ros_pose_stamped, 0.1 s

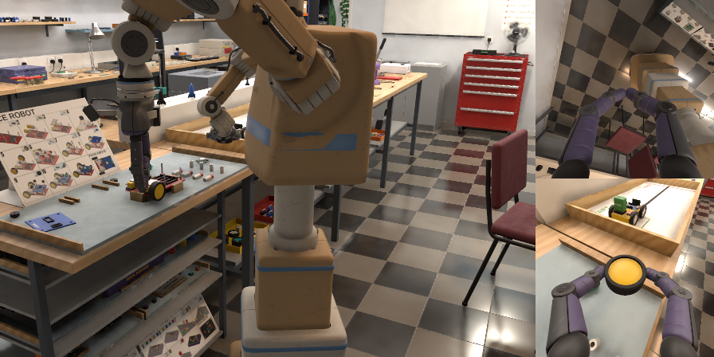R 183 -743 115, -1 -89 -45, -100 1 0, 52, tips 0 -34 145, 0 35 146. L 306 312 299, 0 0 -100, 0 -100 0, 0, tips 0 9 146, 0 -5 146. Base. Camera 149 1149 588, -7 -95 -32, -100 7 2
right_pose: {position: {x: 0.1832, y: -0.7430, z: 0.1152}, orientation: {x: 0.599, y: -0.607, z: 0.368, w: 0.371}}
right_gripper: {position: 0.0521}
right_thumb: {thumb_x: 0.0000, thumb_y: -0.0340, thumb_z: 0.1452}
right_index: {index_x: 0.0000, index_y: 0.0346, index_z: 0.1459}
left_pose: {position: {x: 0.3057, y: 0.3118, z: 0.2989}, orientation: {x: -1.000, y: 0.000, z: 0.001, w: 0.001}}
left_gripper: {position: 0.0000}
left_thumb: {thumb_x: 0.0000, thumb_y: 0.0090, thumb_z: 0.1456}
left_index: {index_x: 0.0000, index_y: -0.0045, index_z: 0.1459}
base: {forward: 0.0000, left: 0.0000, turn_left: 0.000}

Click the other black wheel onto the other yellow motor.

right_pose: {position: {x: 0.1832, y: -0.7426, z: 0.1153}, orientation: {x: 0.598, y: -0.607, z: 0.368, w: 0.372}}
right_gripper: {position: 0.0371}
right_thumb: {thumb_x: 0.0000, thumb_y: 0.0030, thumb_z: 0.1305}
right_index: {index_x: 0.0000, index_y: -0.0176, index_z: 0.1200}
left_pose: {position: {x: 0.3057, y: 0.3124, z: 0.2987}, orientation: {x: -1.000, y: 0.000, z: 0.001, w: 0.001}}
left_gripper: {position: 0.0006}
left_thumb: {thumb_x: 0.0000, thumb_y: 0.0067, thumb_z: 0.1446}
left_index: {index_x: 0.0000, index_y: -0.0012, index_z: 0.1443}
base: {forward: -0.0005, left: -0.0010, turn_left: 0.002}
